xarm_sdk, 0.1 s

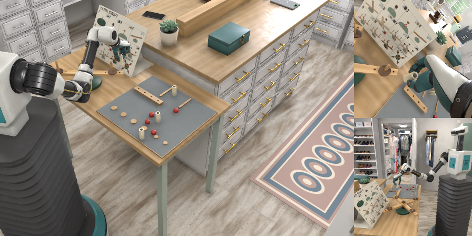R 618 -249 1008, 0 -1 -100, 98 -20 0, 17, tips 15 30 124, 24 62 125, 6 62 125, -10 43 56, -22 42 51. Base. Camera -892 -859 2088, 71 14 -69, 21 -98 2
arm.set_servo_cartesian([618.4, -249.1, 1007.5, 179.9, 0.6, 78.4])
arm.set_gripper_position(149)
arm.move_thumb(15.4, 30.2, 124.2)
arm.move_index(23.7, 62.2, 125.1)
arm.move_middle(6.1, 61.9, 125.0)
arm.move_ring(-10.1, 43.3, 55.7)
arm.move_little(-22.0, 42.2, 50.7)
base.move(0.0, 0.0, 0.0)

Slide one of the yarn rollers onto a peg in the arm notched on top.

arm.set_servo_cartesian([635.4, -210.5, 1018.7, 179.6, -0.1, 85.3])
arm.set_gripper_position(19)
arm.move_thumb(16.1, 42.0, 121.1)
arm.move_index(22.6, 56.5, 123.3)
arm.move_middle(5.9, 57.2, 123.1)
arm.move_ring(-10.4, 42.7, 55.7)
arm.move_little(-21.6, 42.2, 50.6)
base.move(-0.1, -0.1, 0.0)
